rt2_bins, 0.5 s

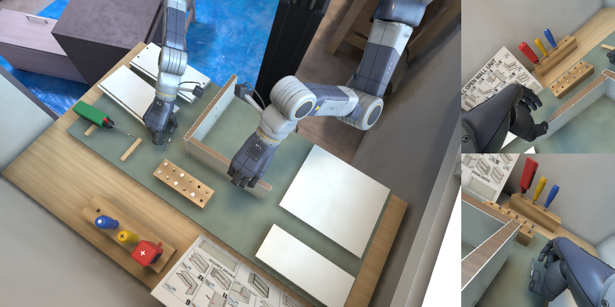R 498 -225 60, 14 16 -98, 98 -18 11, 10, tips 17 29 107, 18 65 108, 6 43 74, -9 40 66, -21 39 59. L 540 31 196, -5 2 -100, -96 27 6, 33, tips 15 -23 124, 21 -71 125, 4 -71 125, -13 -71 122, -27 -74 109. Base. Camera 762 39 840, -35 -7 -93, -38 92 7

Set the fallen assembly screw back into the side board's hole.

0 128 128 125 138 132 53 228 128 128 128 128 128 128 128 128 128 128 128 128 128 128 128 128 128 128 128 128 128 166 128 128 128 128 128 128 128 128 128 128 128 128 128 128 128 128 128 128
